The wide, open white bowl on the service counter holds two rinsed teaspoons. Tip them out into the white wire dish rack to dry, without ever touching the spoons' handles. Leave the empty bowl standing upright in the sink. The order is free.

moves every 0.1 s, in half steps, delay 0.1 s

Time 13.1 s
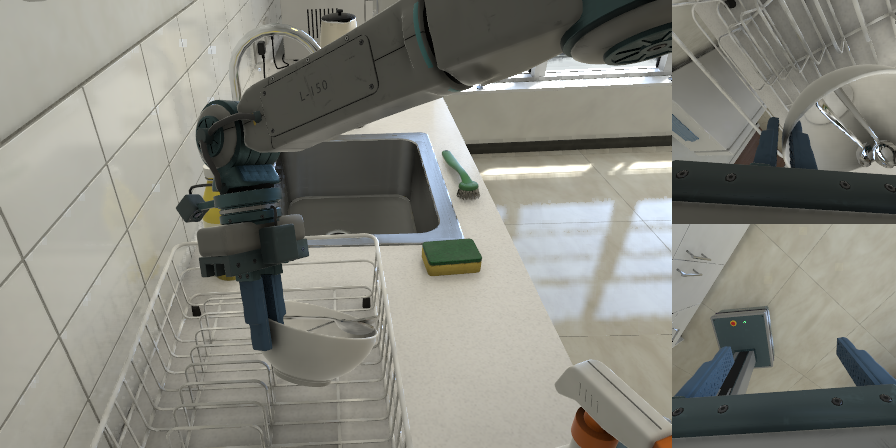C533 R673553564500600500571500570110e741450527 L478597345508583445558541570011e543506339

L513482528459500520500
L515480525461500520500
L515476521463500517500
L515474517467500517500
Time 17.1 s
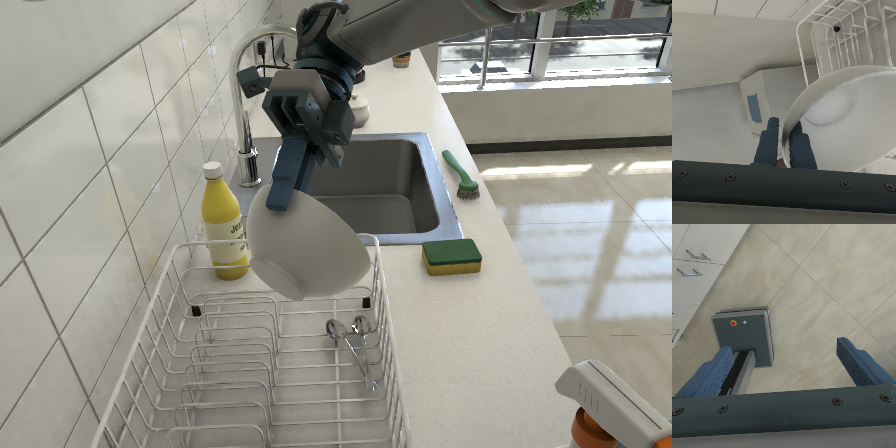C533 R673553564500600500571500570110e740450527 L482561357472560425528580553011e552502328

L502458542546516504500
L500464546546516504500
L498468548546514504500
L496474550548514504500
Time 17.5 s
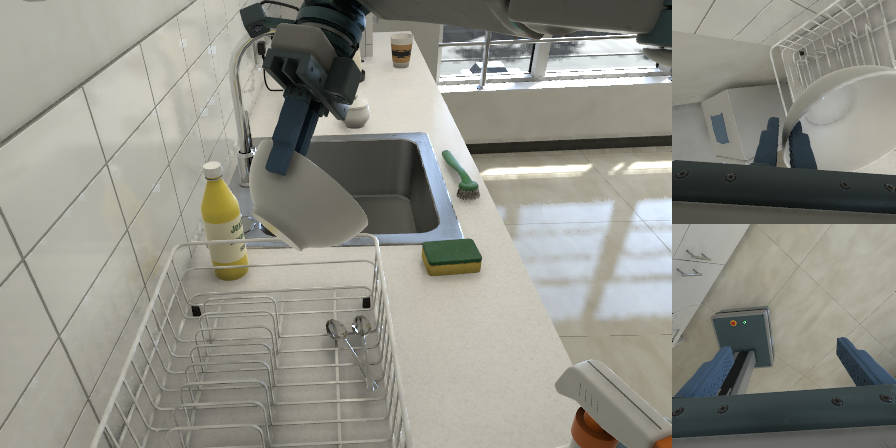C533 R673553564500600500571500570110e740450527 L482555365465577447533563570011e555513320

L494478554548512502500
L490486562548512502500e488604498
L488488564548510502500e482588513
L487494575548512500500e469628531
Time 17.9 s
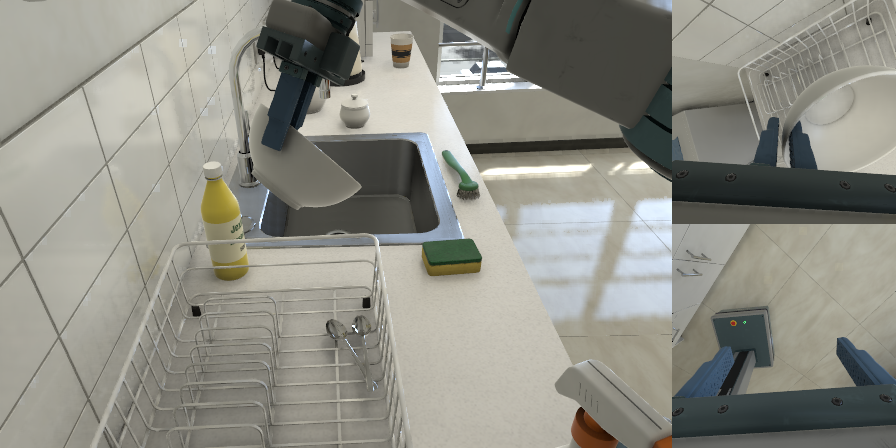C533 R673553564500600500571500570110e740449527 L480552374461588472537542582011e553529319

L485498583548512498500e464624551
L482506595548512494500e459628570
L482512607548510492500e457616584
L483524619548510488500e458610598
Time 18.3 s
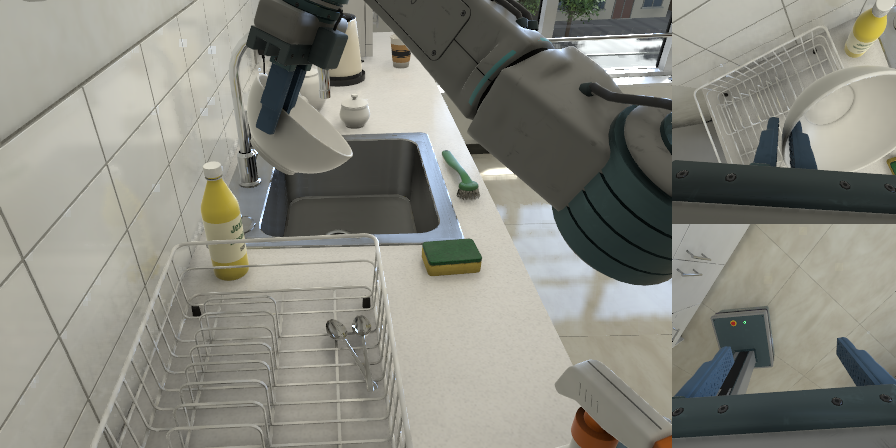C533 R673553564500600500571500570110e740449527 L477553387462593500544518588011e547549329

L487534631546508486500e460604606
L493546634539508484500e466600611
L499558634533506483500
L507570628527504481500
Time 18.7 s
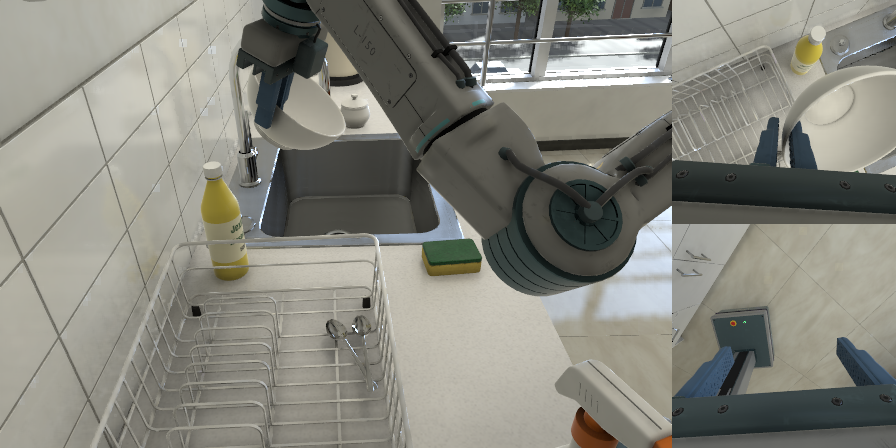C533 R673553564500600500571500570110e741450527 L474560408471593524548493587011e542565347

L513580622521502481500
L516588611515498481500
L520594603511496482500
L524602595507494480500
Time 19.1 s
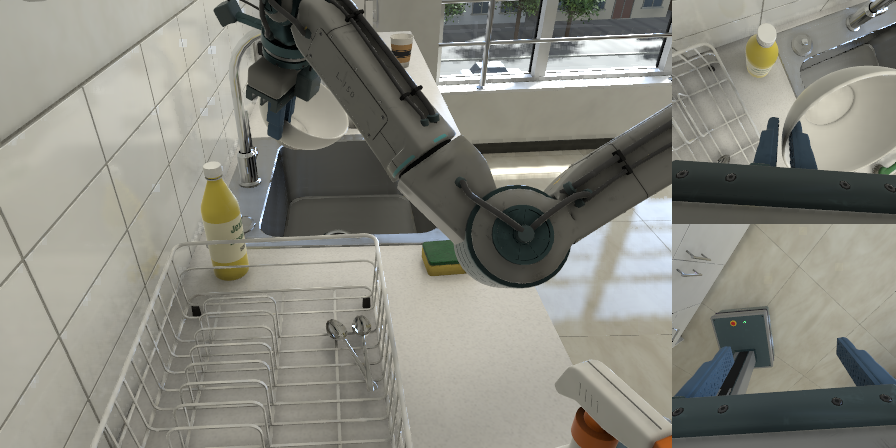C533 R673553564500600500571500570110e741449527 L475574428481592534547478586011e541578363

L526606591505492480500
L527608587503492478500
L529608585501490478500
L531610583499490476500
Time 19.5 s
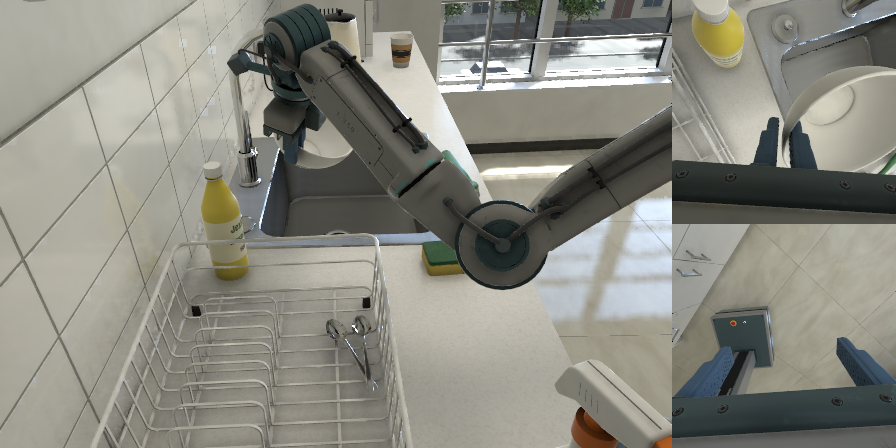C533 R673553564500600500571500570110e741449527 L479593443490593535540471587011e545590377

L533610583497490476500
L537606585495490476500
L539602589493492476500
L545600590491492474500
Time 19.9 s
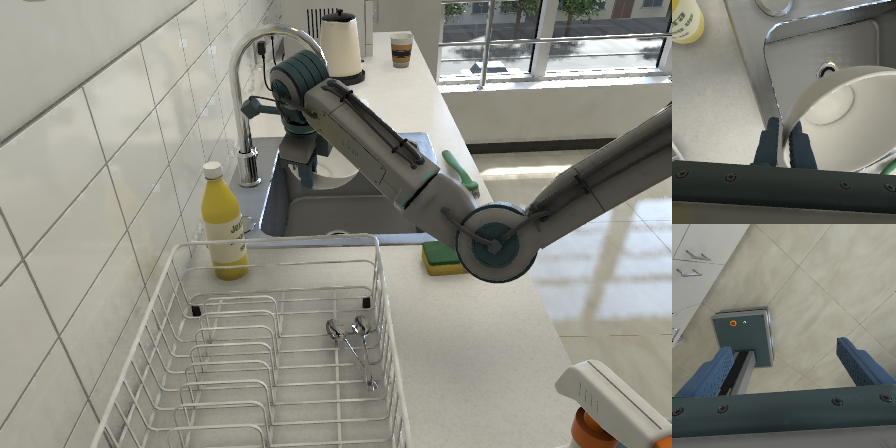C533 R673553564500600500571500570110e741450527 L484612457501595532530469590011e550597393

L550596592491494474500
L553594590491496476500
L557592590489498478500
L561590588489500478500
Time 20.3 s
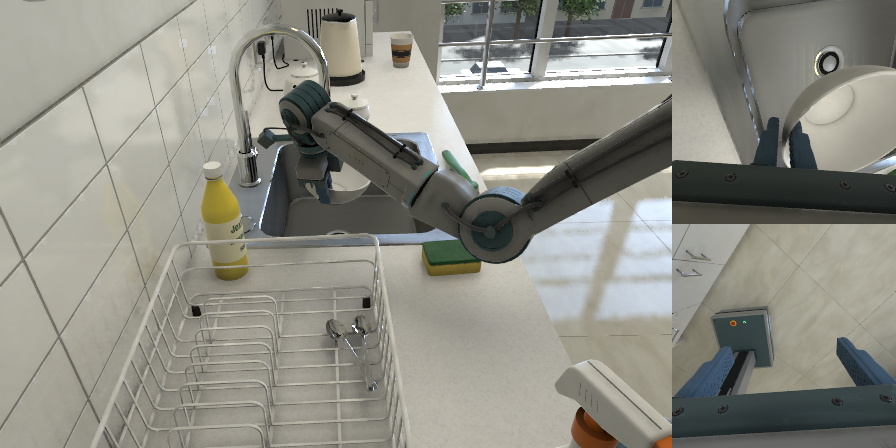C533 R673553564500600500571500570110e741450527 L492631474516596525522472593011e556600409

L565590586487500480500
L567594577487502482500
L567600571489504484500
L558608556491504486500
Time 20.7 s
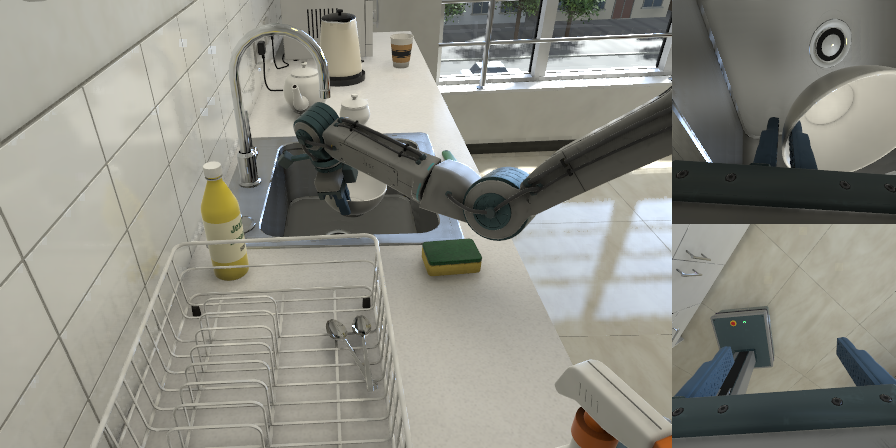C533 R673553564500600500571500570110e741450527 L501645486525595518520477595011e561600424

L548610542494504490500
L533600523
L522586511
L512562502500502500500
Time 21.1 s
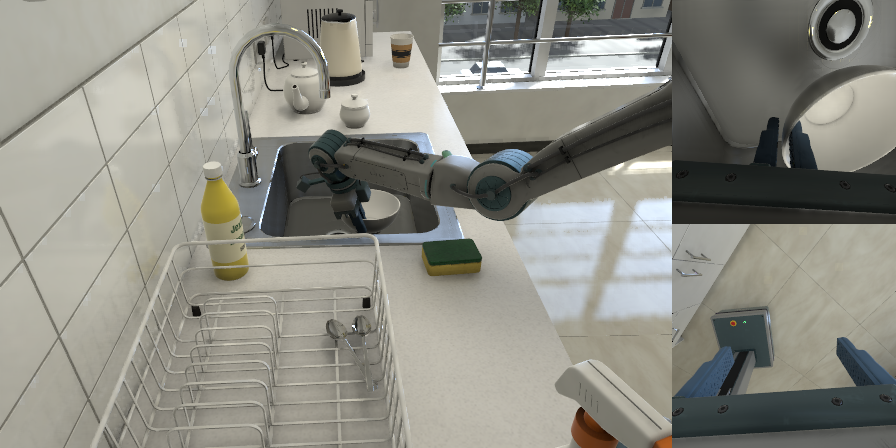C533 R673553564500600500571500570110e741450527 L509663493530594513521480596011e563598431

L508546498
L504532496
L504524496
hold
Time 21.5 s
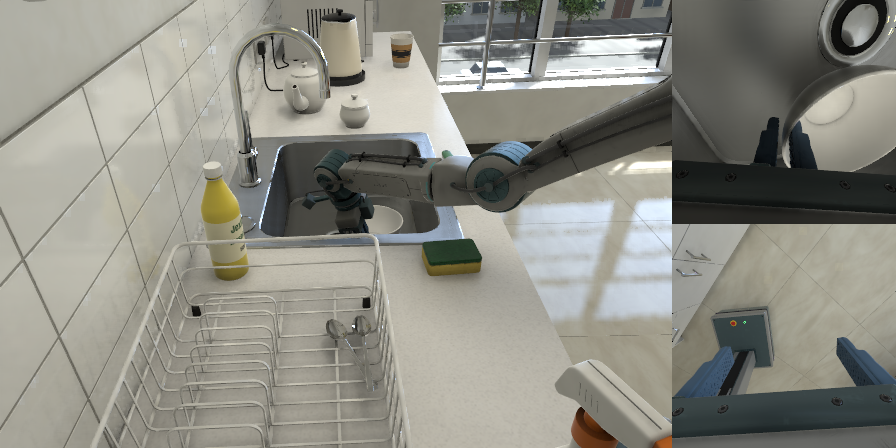C533 R673553564500600500571500570110e741450527 L510672493530595512522481596011e563596434

L504504498
hold
L502498496502500500500
hold
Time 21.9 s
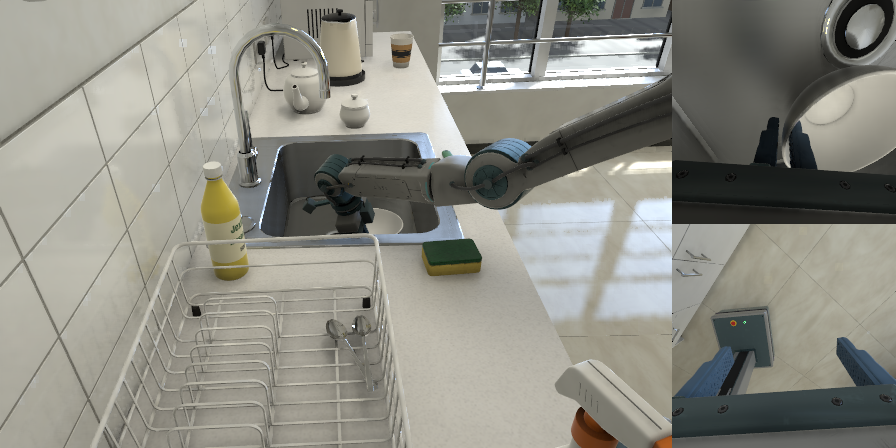C533 R673553564500600500571500570110e741450527 L510674493530594513522480596011e563595434

hold
hold
L502496498500500500534
hold
hold
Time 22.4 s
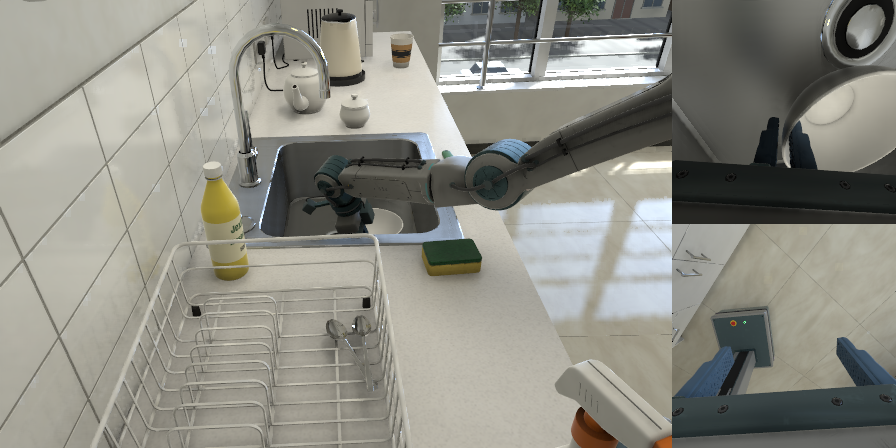C533 R673553564500600500571500570110e741450527 L510674493531594513522480596011e563595433

hold
hold
hold
hold
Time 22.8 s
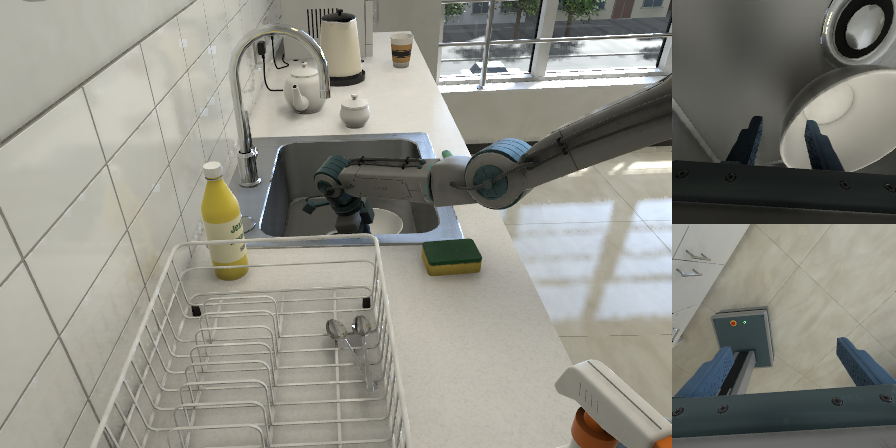C533 R673553564500600500571500570110e741450527 L510674493530594513522480596045e562595433

hold
L500490496
L496474494
L488452490
L484432489
L479412487
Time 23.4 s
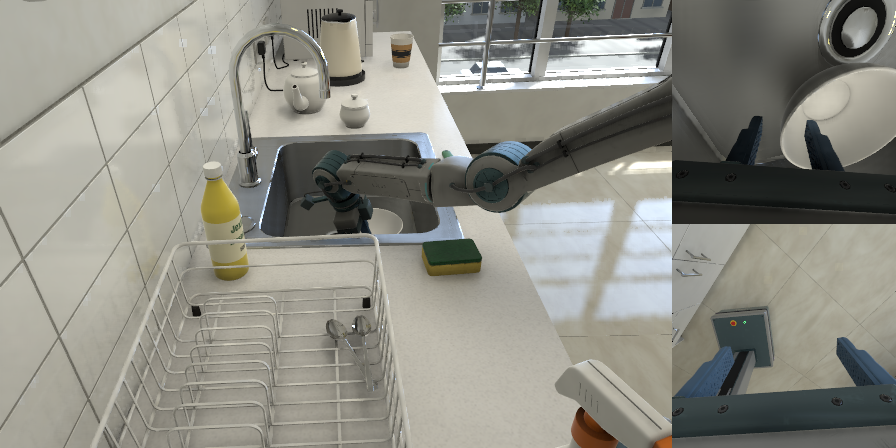C533 R673553564500600500571500570110e741450527 L508668493530594513522480595045e562596432

L477398487
L477386487
L479378487
L484378489
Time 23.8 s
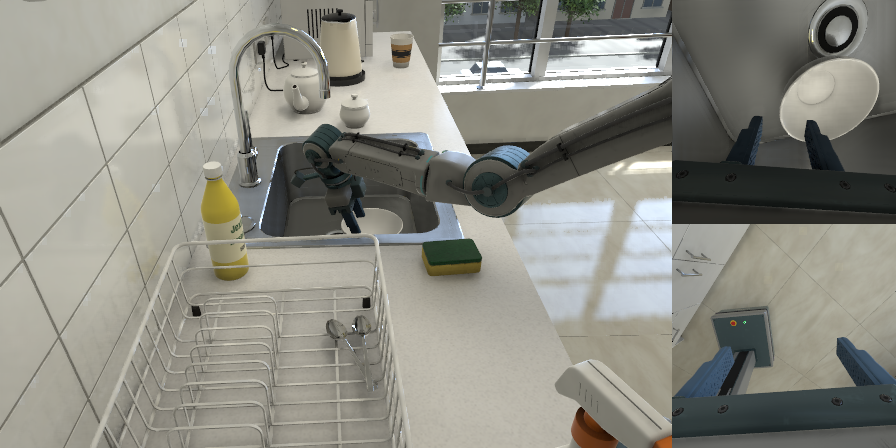C533 R673553564500600500571500570110e741450527 L504648491530594513522480595045e560596429

L488380490
L492394494
L498414496
L500442498
